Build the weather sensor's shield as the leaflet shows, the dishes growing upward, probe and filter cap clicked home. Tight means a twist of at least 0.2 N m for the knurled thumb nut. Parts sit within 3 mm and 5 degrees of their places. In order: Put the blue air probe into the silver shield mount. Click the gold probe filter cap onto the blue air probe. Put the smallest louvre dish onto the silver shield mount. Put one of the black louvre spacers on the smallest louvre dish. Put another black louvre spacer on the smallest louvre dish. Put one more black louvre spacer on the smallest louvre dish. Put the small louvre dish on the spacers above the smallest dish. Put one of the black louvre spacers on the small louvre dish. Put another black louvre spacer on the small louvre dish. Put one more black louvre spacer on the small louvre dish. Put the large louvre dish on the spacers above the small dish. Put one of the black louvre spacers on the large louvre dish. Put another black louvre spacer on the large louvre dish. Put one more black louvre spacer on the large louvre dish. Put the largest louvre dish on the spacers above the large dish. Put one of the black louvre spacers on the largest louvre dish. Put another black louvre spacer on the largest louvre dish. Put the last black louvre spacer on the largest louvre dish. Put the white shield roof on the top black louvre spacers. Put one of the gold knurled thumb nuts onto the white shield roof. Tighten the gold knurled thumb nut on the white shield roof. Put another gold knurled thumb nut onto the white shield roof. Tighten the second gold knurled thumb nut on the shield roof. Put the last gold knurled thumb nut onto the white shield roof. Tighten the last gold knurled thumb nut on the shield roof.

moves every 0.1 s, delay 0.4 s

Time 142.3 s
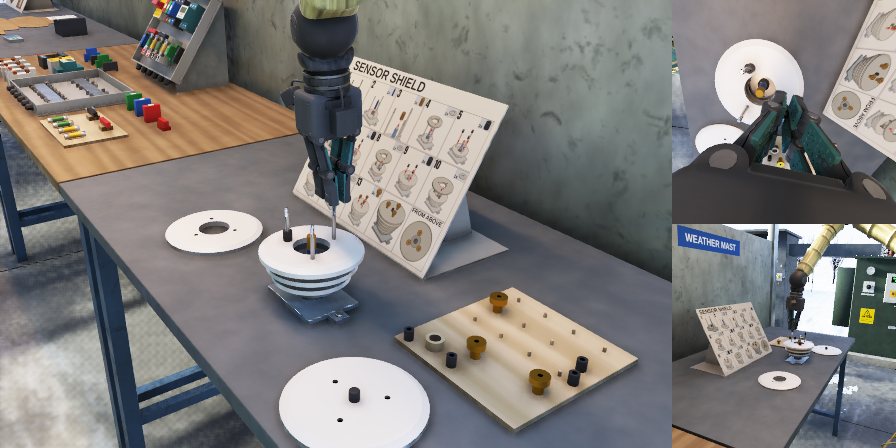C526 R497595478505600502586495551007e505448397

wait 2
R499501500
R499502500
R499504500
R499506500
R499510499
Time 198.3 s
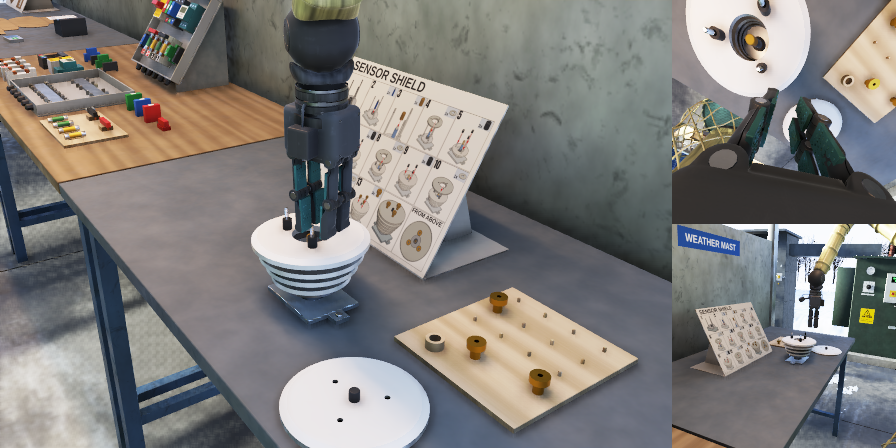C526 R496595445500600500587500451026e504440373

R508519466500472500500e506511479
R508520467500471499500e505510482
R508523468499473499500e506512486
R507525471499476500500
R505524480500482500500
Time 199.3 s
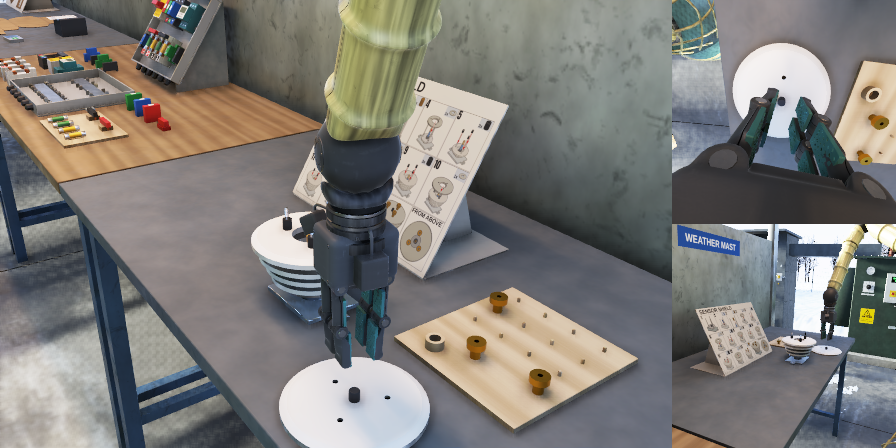C526 R505618412500600500589500545026e512455356

hold
hold
R499504501
R499508501
R499513500
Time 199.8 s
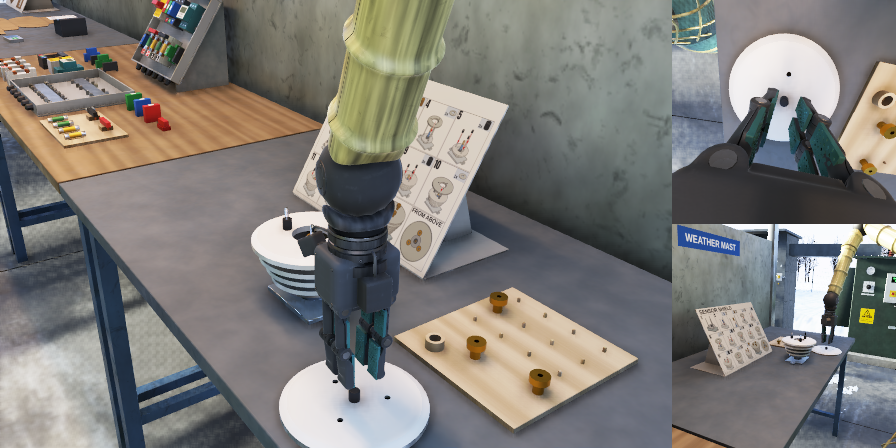C526 R505621410500600499588500547026e513457355

R500516500
R499516500e507518498
R499513500
R499508500
R499503500
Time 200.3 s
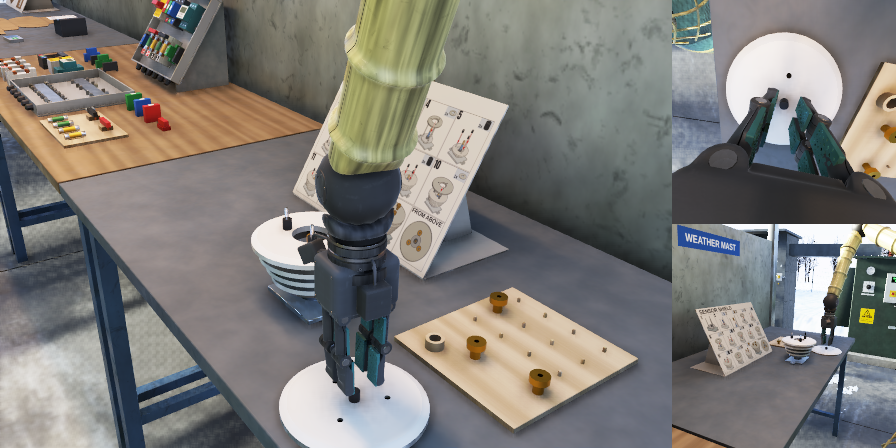C526 R505625411500600499588500547026e516462357

hold
hold
R500500500500500500474
hold
hold
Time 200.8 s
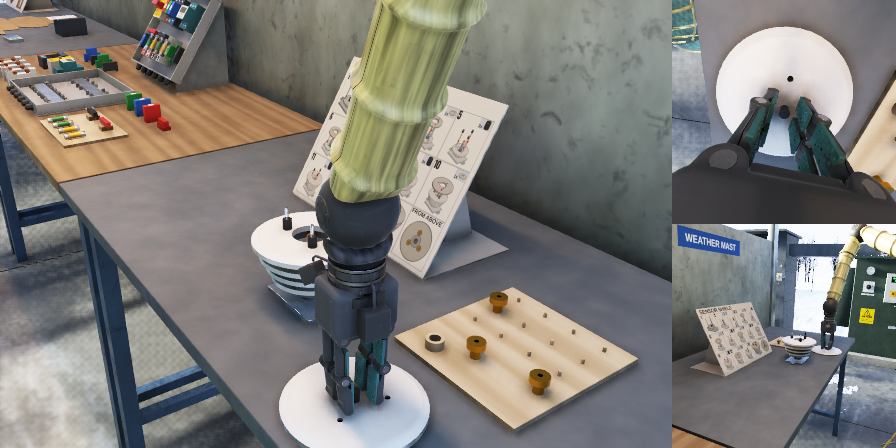C526 R505630411500600499588500547026e517466356

hold
hold
hold
R499495500
R499489501
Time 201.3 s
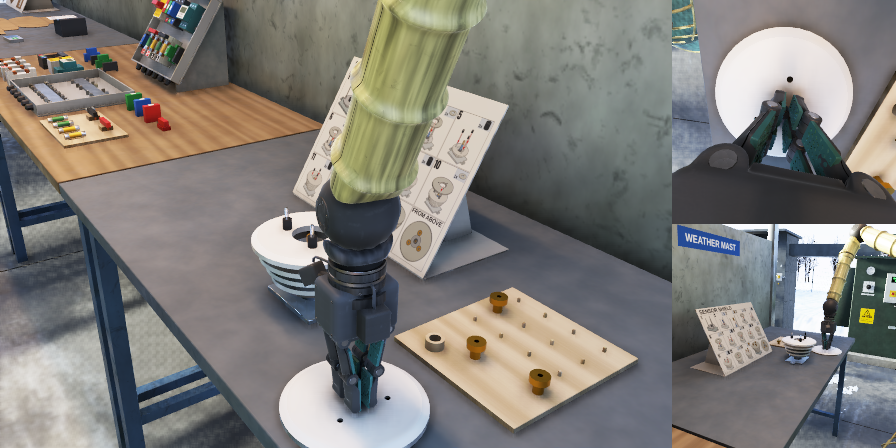C526 R505631411500600499588500547008e517466356

R497480502500499499500
R494472505500497499500e489474501
R488464511500493500500e485467505
R482459517500489501500e482463510
R476456522499486500500e481463513
R472456525499484500500e481466512
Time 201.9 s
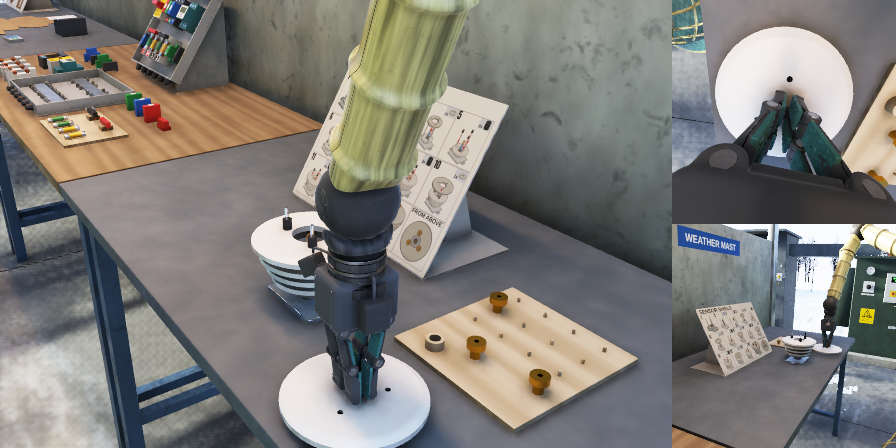C526 R504625411501600500588499548008e514459356

R470457526500483500500e481469509
R471458527500484501500e482473505
R473463525500485501500e485479503
R476471522500486501500e489486502
R483484516500489500500e495493504
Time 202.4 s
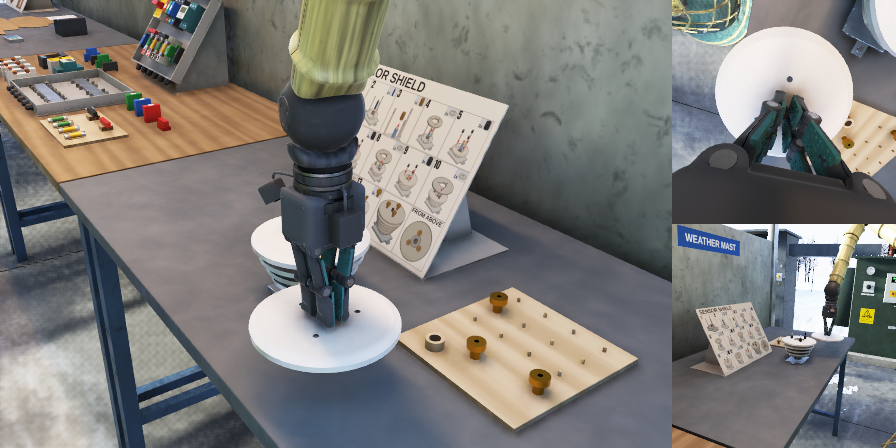C526 R493602422501600499574500567008e504440362

R489495511501493500500e499499506
R494501506501497501500
R497501503500499501500
R499500501
hold
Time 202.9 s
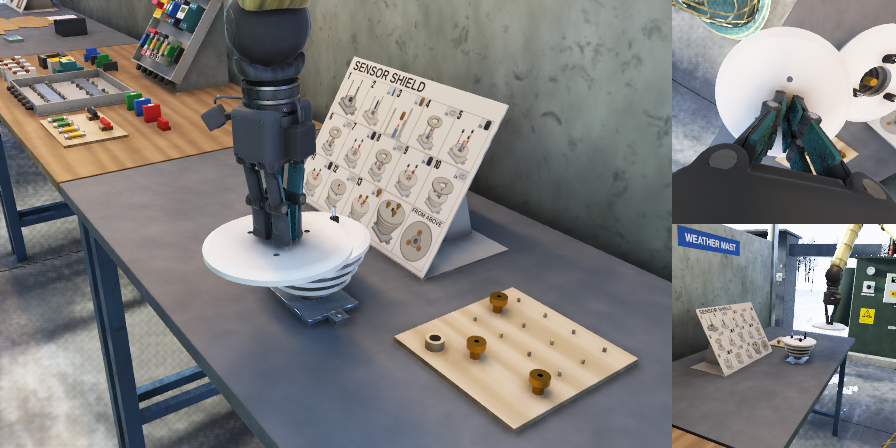C526 R480587433501600499555500583008e499432365

hold
hold
hold
R501500505
R502501512
R505502522
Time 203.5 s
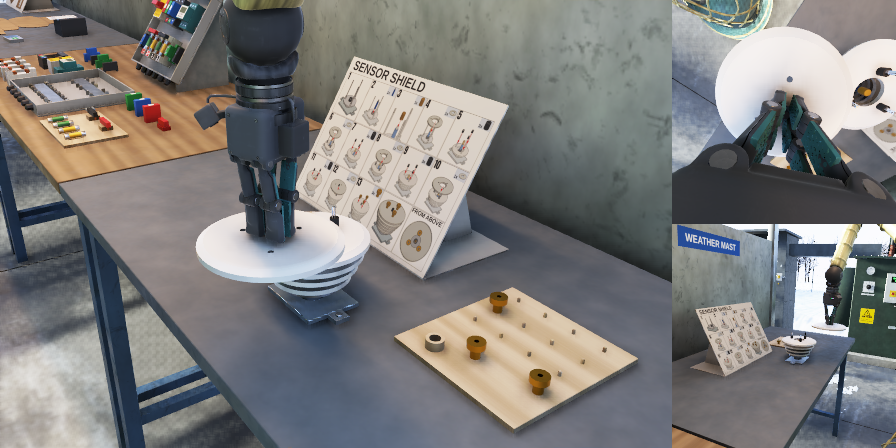C526 R479588434500600499554500584008e499433366

R508503530e506508522
R510504536e507511525
R511504539e506512527
R511504541e505512528
R511503541e504512528
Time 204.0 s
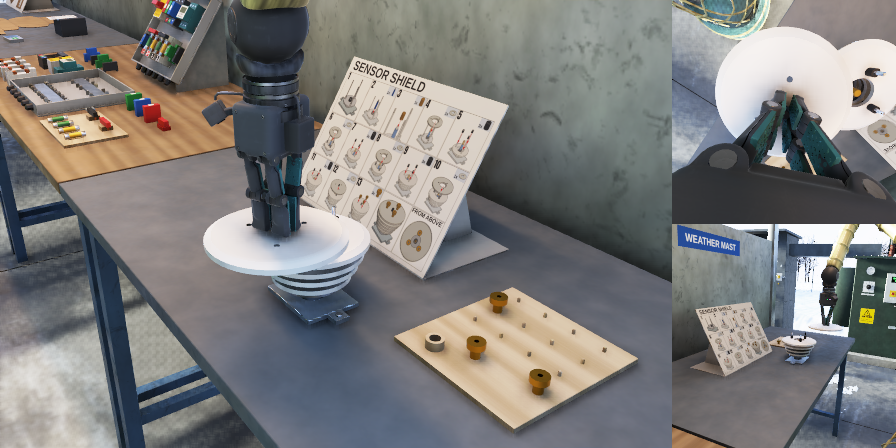C526 R482589443500600499554501584008e500435373

R510504537e503512526
R508504533e503511523
R506505525e502510519
R505507517e501508515
R502508510e501507511
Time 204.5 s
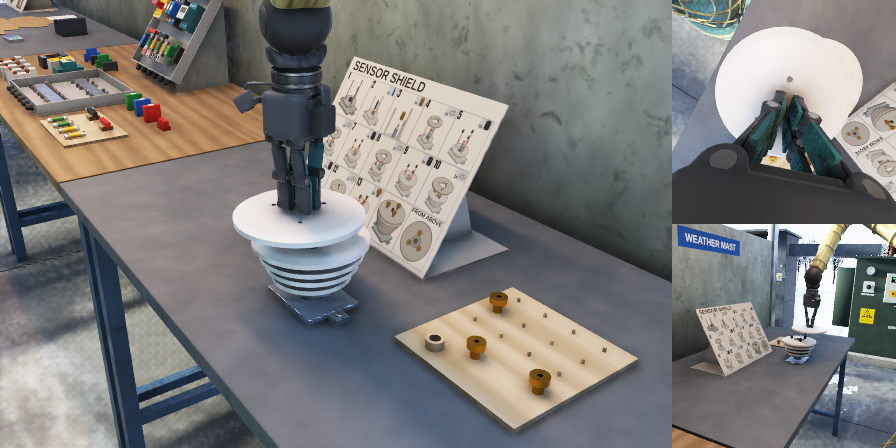C526 R487591464500600499554501584008e503442388

R501508505
R500508501
R499508499
R499508500
R500507500
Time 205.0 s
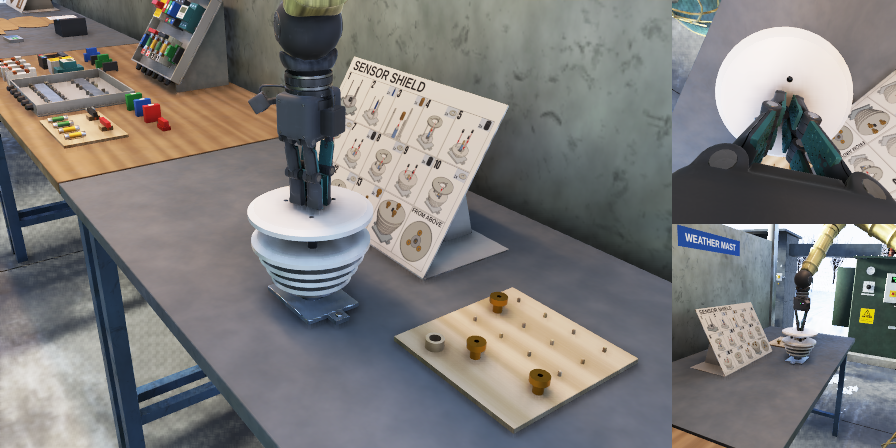C526 R490596473500600499554500584008e504446396

R500507500
R499506500
R499505500
hold
R500500500
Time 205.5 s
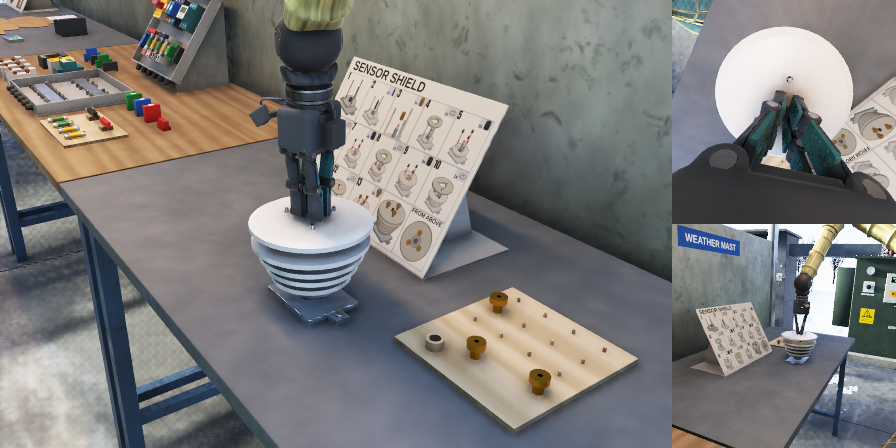C526 R490600473500600499554500584008e504448400

hold
hold
hold
R499500500500500500511
hold
hold
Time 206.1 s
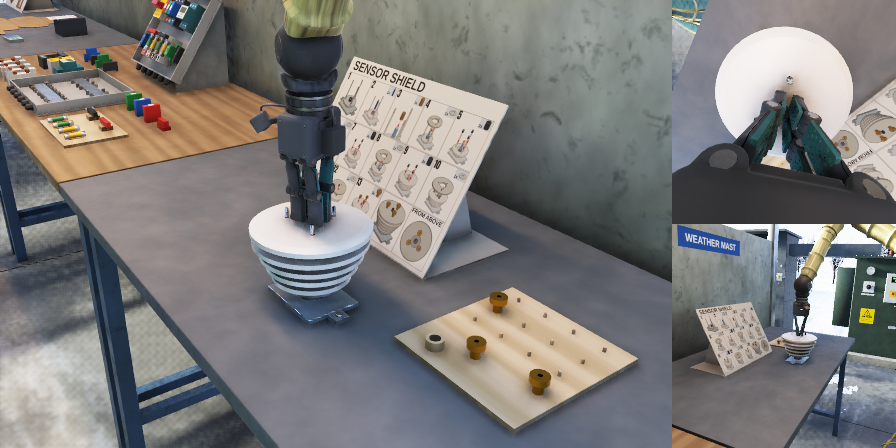C526 R490602473500600499554500584008e504449401

hold
R500497500
R500491500
R501483500e500494488
R503474499e500491480
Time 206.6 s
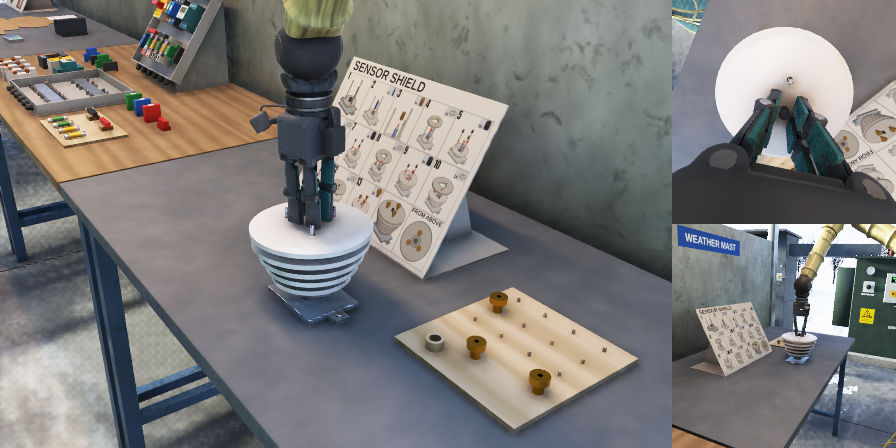C526 R490602473500600499554500584019e504449401

R511473498500499500517e501492475
R522479496499497500500e505499473
R535492494499496500500e511510474
R546507492500495500500e515519477
R553518491500494500500e517525482
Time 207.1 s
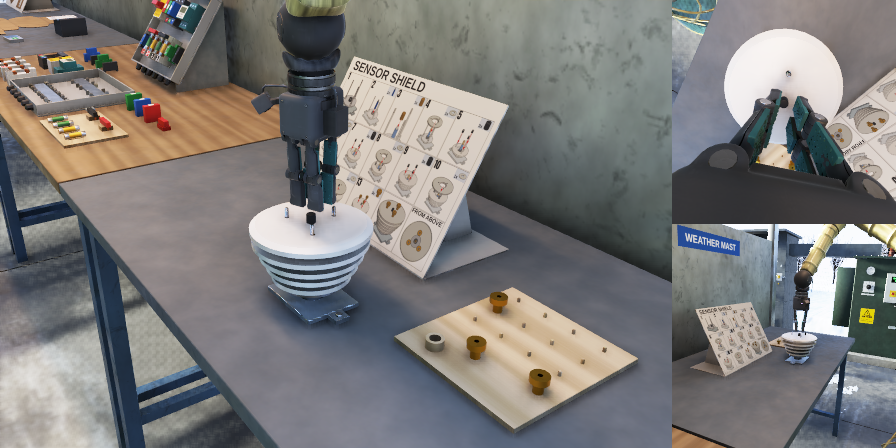C526 R492592472500600500553500585019e504445392

R555524490500494500500e517529486
R554527490500494499500e517531488
R554528490500494499500
R555528490501493499500
R554528491501493499500
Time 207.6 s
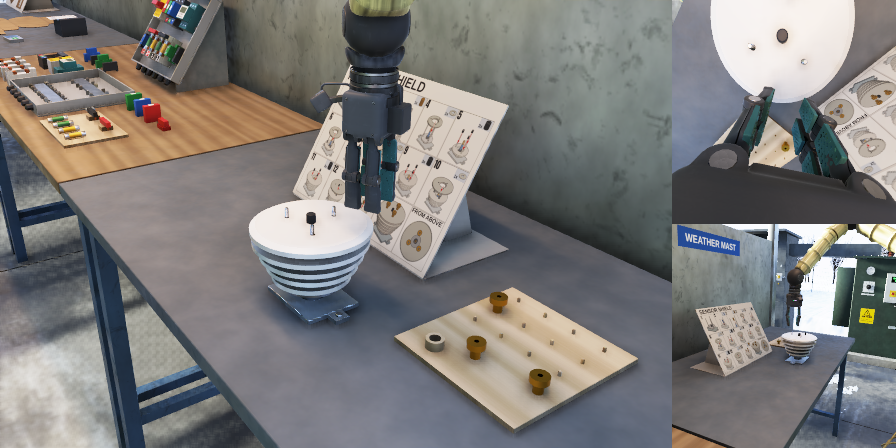C526 R517596468499600499545501589036e512456381

R551529491500494499500e511532498
R546530492500495499500e510532501
R535528494501496499500e508528503
R522524497e505520506
R511518499500499498500e503514506
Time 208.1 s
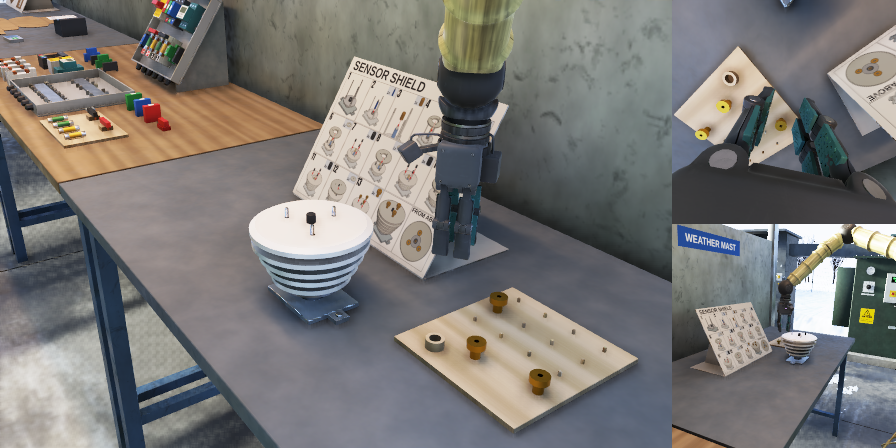C526 R546611463499600499533501594036e520473377

R504511500500499498500e501507505
R500504501e500502503
Re500500501
hold
R499500500
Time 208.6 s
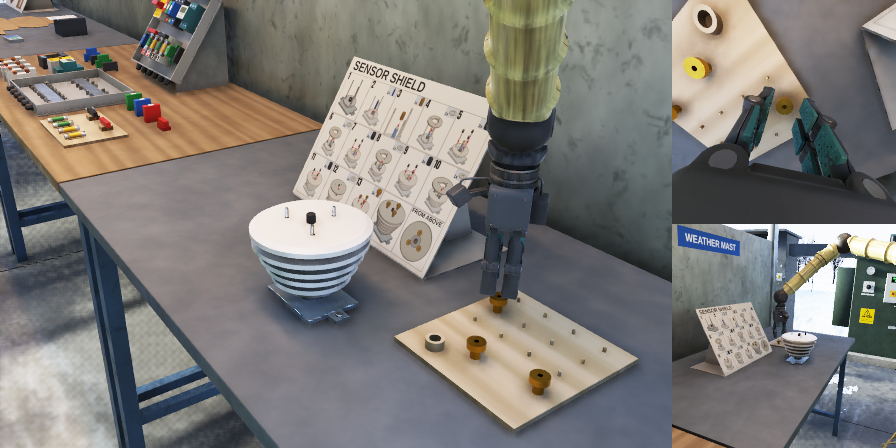C526 R558623461500600499529501596036e522484380

hold
hold
R499502500
R499505500
R499508500
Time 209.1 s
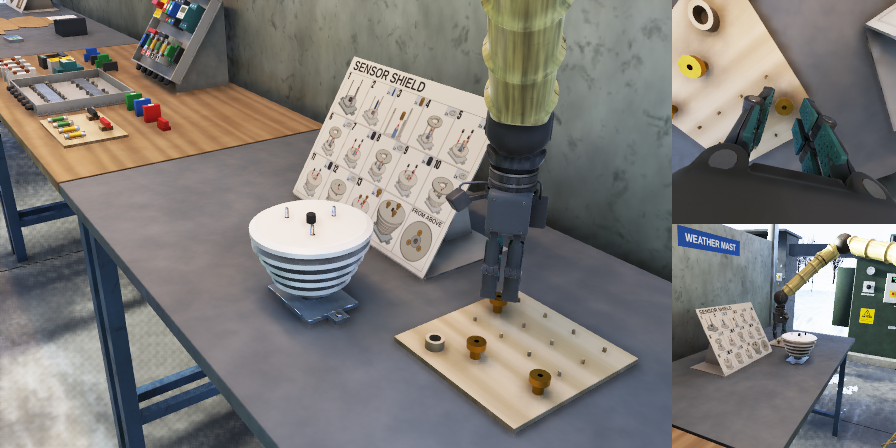C526 R558624461501600499529500596036e522484380

R499509500
R499507500
hold
R499500501
R499500500500500500476
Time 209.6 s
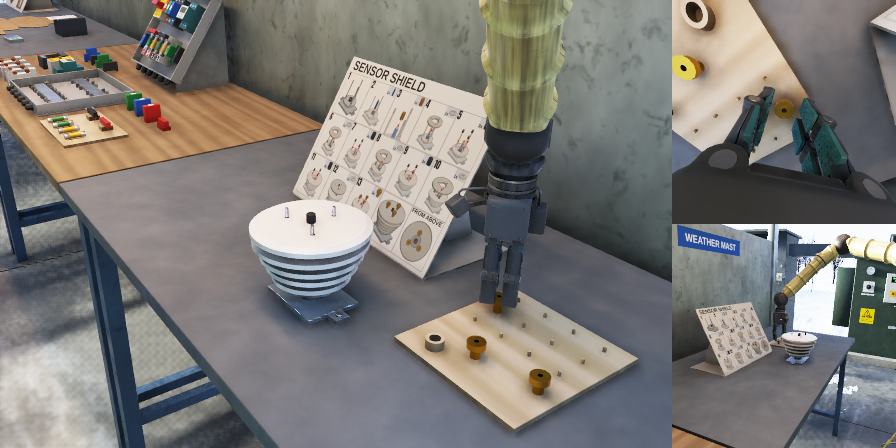C526 R557627461501600499529501596036e523486381

hold
R500499500
hold
hold
hold
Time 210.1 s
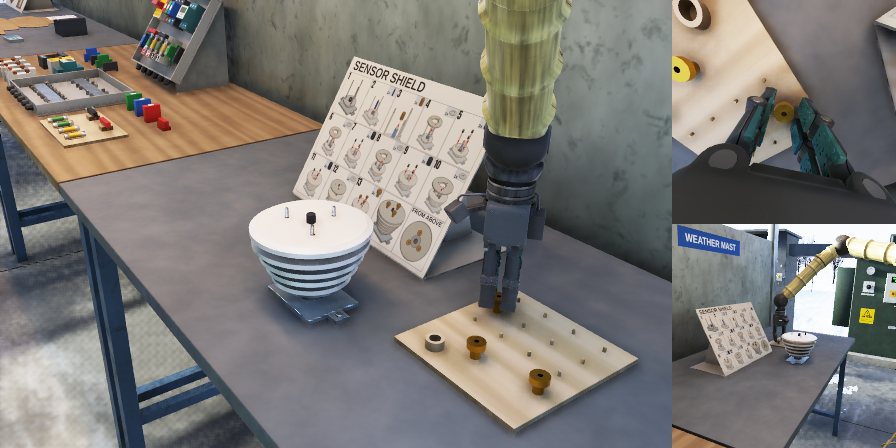C526 R557628461501600499529501596023e523486382

R499493500
R498487500
R493478500500496500500
R485471500500491500500
R472467501500483500500
R460468502499475500500e496481481
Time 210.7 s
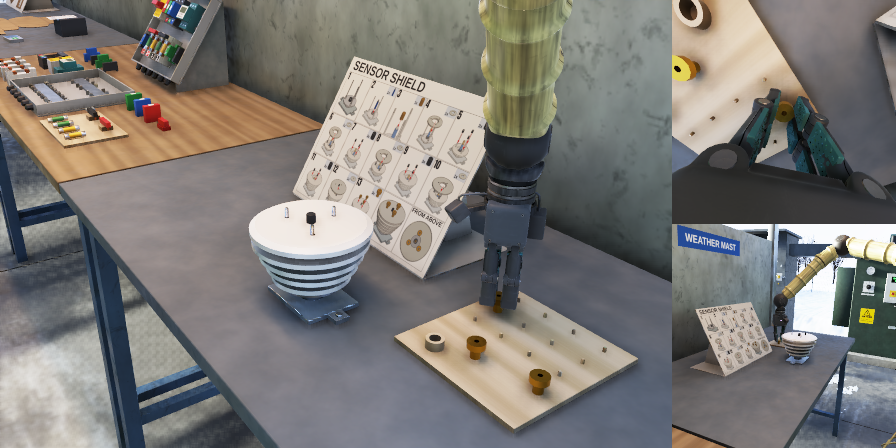C526 R558626461501600499529500596021e522485381

R450469502499469501500e495481481
R445471502500465501500e495482483
R443472502500464501500e495484485
R442472502499464501500e494483490
R442473502499464500500e494485493
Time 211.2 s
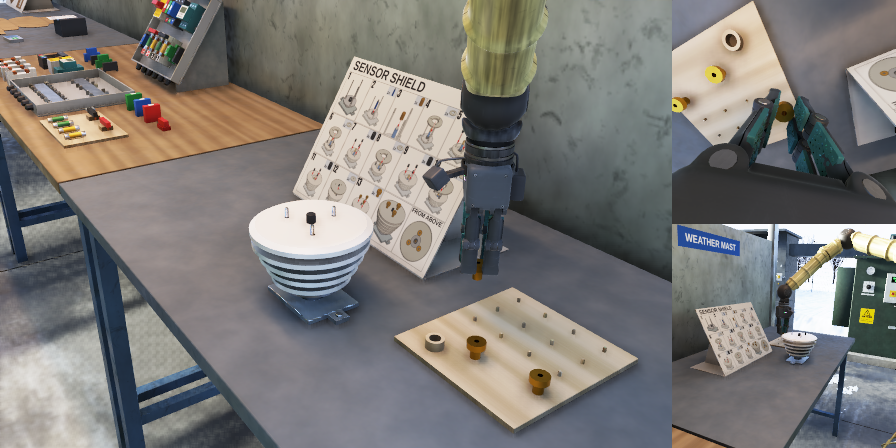C526 R544611461501600500499500600021e520474372

R442473503499464500500e495486495
R444475502499465501500
R449479502500467501500
R459489502500474501500
R470499501500481501500
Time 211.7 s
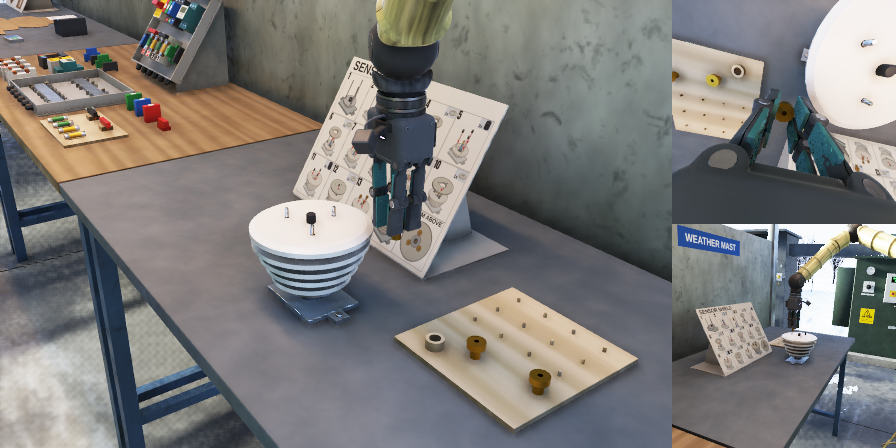C526 R513596462501600500437501578021e517465366

R483507501499489501500e501503509
R492511501500495501500
R497509500
R499504500
R499501500
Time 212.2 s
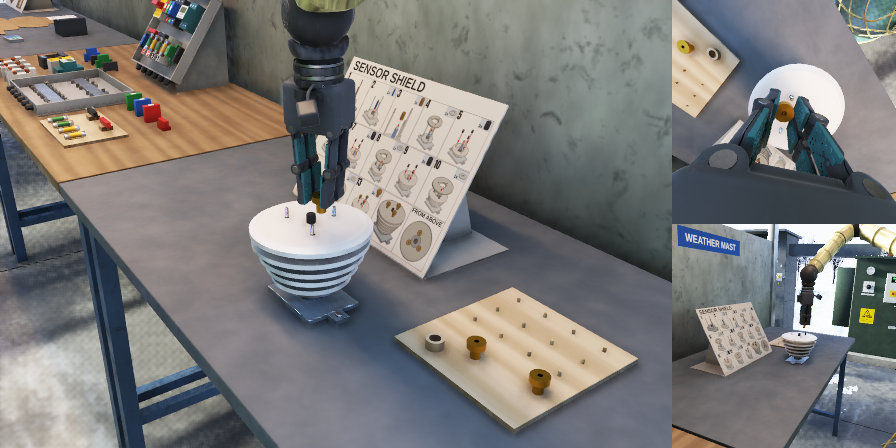C526 R492590463501600500408501540021e515461369

hold
hold
hold
R499501500
R499502500
